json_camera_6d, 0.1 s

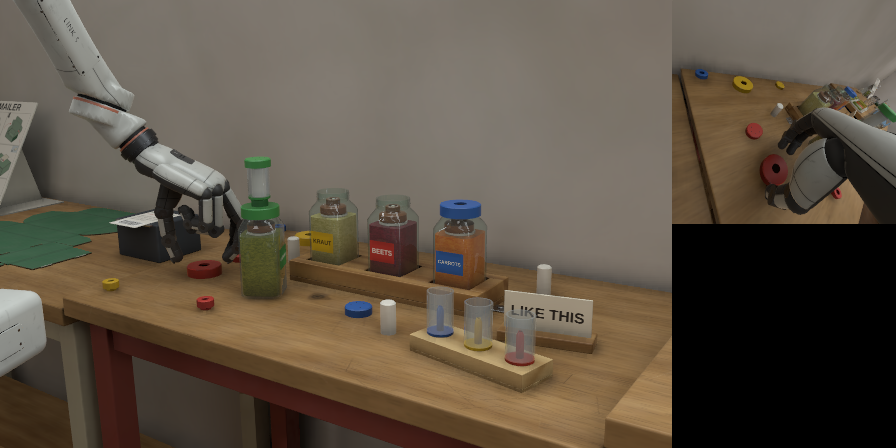R -226 45 1316, 5 97 25, 100 -4 -3, 68, tips 22 22 177, 33 111 178, 9 111 178, -14 57 94, -30 55 85. Base. Camera 393, -3 -97 -24
{"arm": {"position": [-0.226, 0.045, 1.316], "rotation": [0.017, -0.254, 0.967, 0.999, -0.044, -0.029], "gripper": 0.068, "thumb": [0.022, 0.022, 0.177], "index": [0.033, 0.111, 0.178], "middle": [0.009, 0.111, 0.178], "ring": [-0.014, 0.057, 0.094], "little": [-0.030, 0.055, 0.085]}, "base": [0.000, 0.000, 0.000]}

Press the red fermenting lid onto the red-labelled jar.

{"arm": {"position": [-0.226, 0.045, 1.316], "rotation": [0.017, -0.254, 0.967, 0.999, -0.044, -0.029], "gripper": 0.068, "thumb": [0.022, 0.022, 0.177], "index": [0.033, 0.111, 0.178], "middle": [0.009, 0.111, 0.178], "ring": [-0.014, 0.057, 0.094], "little": [-0.030, 0.055, 0.085]}, "base": [0.000, 0.000, 0.000]}
